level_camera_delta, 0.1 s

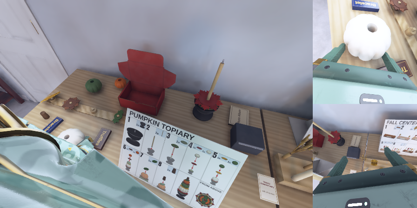R 597 265 207, -1 76 64, 100 0 3, 110. L -378 661 290, -56 67 50, 66 -1 76, 110. Base. Head 33 50. Camera 1476, 0 77 64, 100 0 0

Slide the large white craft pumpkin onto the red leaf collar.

R500500500500500500499 L494508505500500499500 B500500500
